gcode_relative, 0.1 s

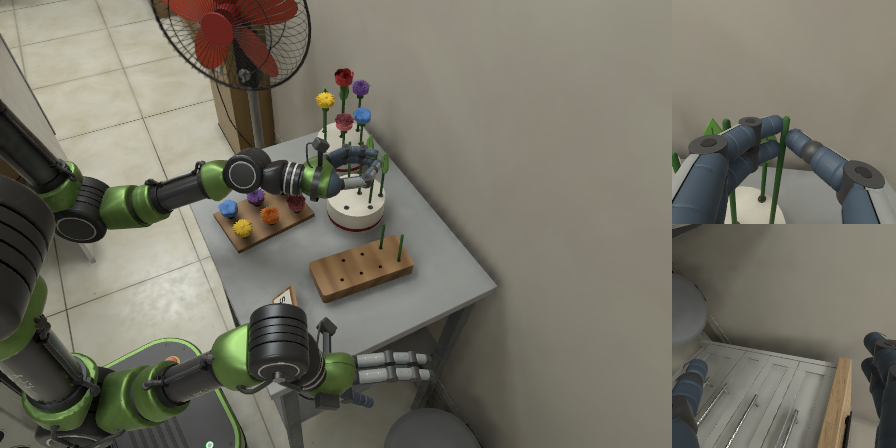R 447 -422 891, 76 -42 -49, 43 -24 87, 126, tips 0 -75 146, 12 74 147, -12 74 147. L 655 -76 976, 99 -9 -7, -9 -100 0, 2, tips 0 10 145, 12 -9 147, -12 -10 146. Base. Camera 213 -594 1606, 36 52 -77, 83 -55 2

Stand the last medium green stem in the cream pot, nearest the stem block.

T2 G91 G1 X0.0 Y0.0 Z0.0 A0.0 B0.0 C0.0 S0.0
